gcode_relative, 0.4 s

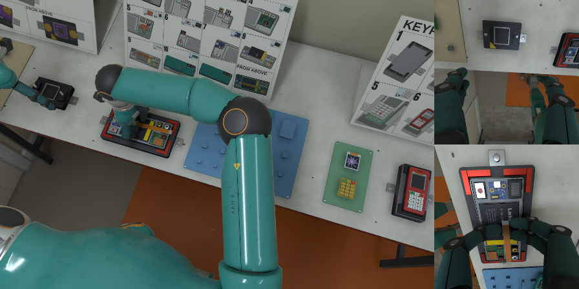R 433 142 878, 2 0 -100, 100 1 2, 14, tips 0 -17 132, 12 14 130, -12 14 131. L 380 392 990, 1 -1 -100, 0 -100 1, 126, tips 0 75 145, 12 -74 147, -12 -74 147. Base. Camera 134 -175 1794, 31 10 -94, 29 -96 -1

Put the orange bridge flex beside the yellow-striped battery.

T1 G91 G1 X0.4 Y0.1 Z0.1 A0.1 B0.4 C0.6 S13.6
T1 M100 (thumb) 0.0 1.5 -2.3
